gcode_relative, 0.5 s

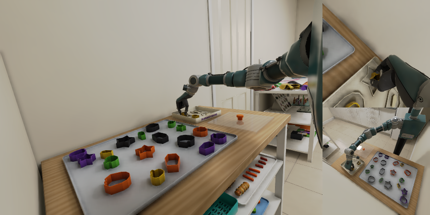R 666 -482 890, 0 1 -100, 100 0 0, 9, tips 15 29 124, 15 61 126, 7 45 62, -10 42 56, -22 41 51. Base. Camera 128 314 1147, 65 -73 -21, -75 -65 -12

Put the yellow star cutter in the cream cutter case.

G91 G1 X-0.7 Y0.4 Z-2.0 A0.0 B0.0 C0.0 S0.0
M100 (thumb) 0.0 -2.7 1.0
M100 (index) -1.0 2.2 1.3
M100 (ring) 0.5 1.5 -0.7
